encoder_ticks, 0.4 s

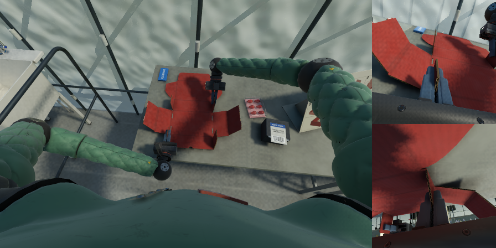R joints 69 22 -105 62 113 -95 -142, 742 -127 43, -71 2 -70, -1 -100 -2, 2. L joints 42 41 -113 118 -52 -94 -67, 514 121 62, 99 -1 -16, -1 -100 0, 2. Torso joints 909. Base. Head 3 60. Camera 132 6 831, 50 3 -87, 6 -100 0
2833,2298,851,2755,3331,973,429,2,2529,2515,763,3389,1459,977,1280,2,909,0,0,2048,2085,2727

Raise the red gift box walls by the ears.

2868,2369,838,2929,3216,1124,522,0,2573,2540,804,3451,1709,1056,1225,0,909,0,0,2048,2083,2727
